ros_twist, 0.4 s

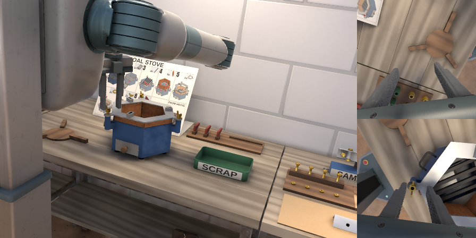R 359 -13 181, 0 -1 -100, 83 -56 0, 46. L 453 295 187, 0 0 -100, -87 -50 0, 82. Base. Camera -647 -620 589, 88 31 -35, 37 -92 11

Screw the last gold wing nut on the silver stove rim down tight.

right_twist: {linear: {x: 0.064, y: 0.009, z: 0.000}, angular: {x: 0.02, y: 0.00, z: 0.22}}
right_gripper: {position: 0.046}
left_twist: {linear: {x: 0.000, y: 0.000, z: 0.000}, angular: {x: 0.00, y: 0.00, z: 0.00}}
left_gripper: {position: 0.082}
cmd_vel: {linear: {x: 0.000, y: 0.000}, angular: {z: 0.000}}
